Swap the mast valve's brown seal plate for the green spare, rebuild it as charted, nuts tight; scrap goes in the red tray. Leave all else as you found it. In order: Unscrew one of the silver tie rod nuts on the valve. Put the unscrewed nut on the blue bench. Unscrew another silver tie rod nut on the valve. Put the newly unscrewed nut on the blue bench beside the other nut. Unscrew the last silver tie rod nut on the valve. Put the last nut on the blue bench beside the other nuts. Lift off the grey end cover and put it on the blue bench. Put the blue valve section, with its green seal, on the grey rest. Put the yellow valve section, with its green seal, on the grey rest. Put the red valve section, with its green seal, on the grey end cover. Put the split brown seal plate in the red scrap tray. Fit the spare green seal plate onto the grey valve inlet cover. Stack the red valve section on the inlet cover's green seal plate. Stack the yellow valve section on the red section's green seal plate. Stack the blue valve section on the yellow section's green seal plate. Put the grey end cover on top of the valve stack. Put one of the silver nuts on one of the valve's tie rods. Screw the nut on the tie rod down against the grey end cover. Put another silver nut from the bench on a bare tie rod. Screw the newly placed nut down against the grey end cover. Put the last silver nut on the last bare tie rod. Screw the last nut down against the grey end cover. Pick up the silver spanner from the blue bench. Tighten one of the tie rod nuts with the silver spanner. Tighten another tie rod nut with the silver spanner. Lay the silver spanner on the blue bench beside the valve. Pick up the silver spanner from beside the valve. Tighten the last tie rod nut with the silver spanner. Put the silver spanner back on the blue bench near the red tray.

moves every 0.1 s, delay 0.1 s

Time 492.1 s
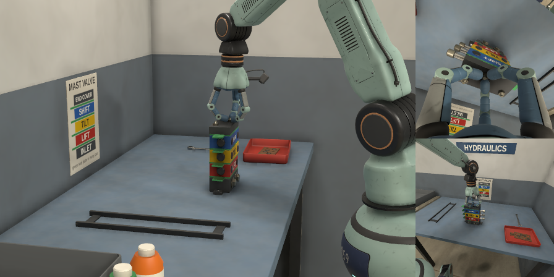C513 R514584665498600503478503403009t500488632i511507632m489507632e563484600

R500500500500498500500t500499500i500499500m500499500
R500501500t500503498i496498496m504498496
R500501501500504500500i496498496
R500501500500525501500m504498497
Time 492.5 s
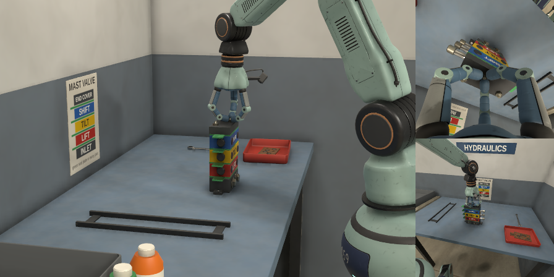C513 R514584665498600504478503403008t500488632i510506632m490506632e563484600

R500501500499546502500
R500501500498556502500
R500501500498558502500
R500501500499558502500
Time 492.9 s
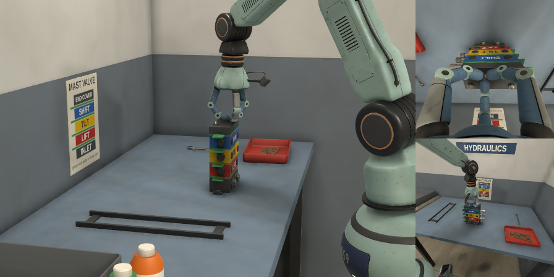C513 R514584665498600503416500446008t500488631i510506632m490506632e563484600

R500501500499557502500
R500501500499558502500
R500501500499558502500
R500501500498557502500t500503499i494497497m505496497
